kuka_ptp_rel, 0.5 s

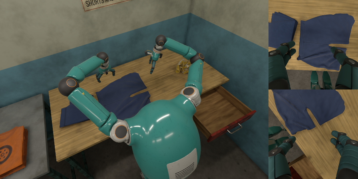R joints 94 72 -37 107 105 -103 93, 463 -199 1112, 14 22 -97, 86 -51 0, 99, tips 0 -58 146, 12 57 146, -12 57 147. L joints 152 62 -116 100 -65 68 -32, 534 148 1113, 31 0 -95, 1 -100 0, 99, tips 0 58 145, 12 -57 147, -12 -57 147. Torso joints 440. Base. Camera -338 269 1871, 63 -24 -73, -43 -90 -8

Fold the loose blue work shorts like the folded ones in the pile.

R: PTP_REL {A1 -2.14, A2 -0.18, A3 -0.32, A4 4.59, A5 -0.07, A6 1.38, A7 0.66}
R: GRIP(70.0)
R: SET_thumb({thumb_x 0.0, thumb_y 14.5, thumb_z 0.2})
R: SET_index({index_x 0.0, index_y -17.8, index_z 0.1})
R: SET_middle({middle_x 0.0, middle_y -16.2, middle_z 0.1})
L: PTP_REL {A1 -1.16, A2 1.80, A3 -0.63, A4 3.79, A5 -1.26, A6 -0.18, A7 9.90}
L: GRIP(71.5)
L: SET_thumb({thumb_x 0.0, thumb_y -13.2, thumb_z 0.0})
L: SET_index({index_x 0.0, index_y 16.1, index_z 0.1})
L: SET_middle({middle_x 0.0, middle_y 16.3, middle_z 0.2})
